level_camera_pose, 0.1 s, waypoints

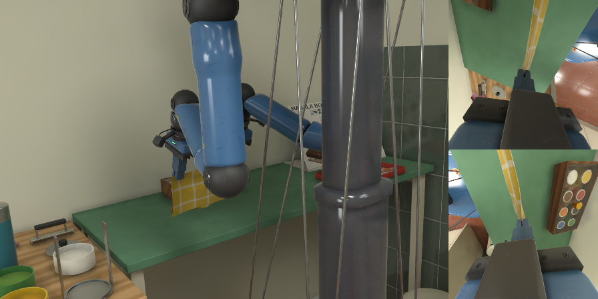R 6 363 1414, -18 96 23, -59 -29 75, 2. L -155 361 1286, -18 96 23, 59 29 -75, 2. Base. Camera 537, -1 22 97, 100 6 0
R501591604482596523441471575002 L461590571482596523559529425002 B500500500

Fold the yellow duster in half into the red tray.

R501591604483596523441471576001 L461590572482596523558529424000
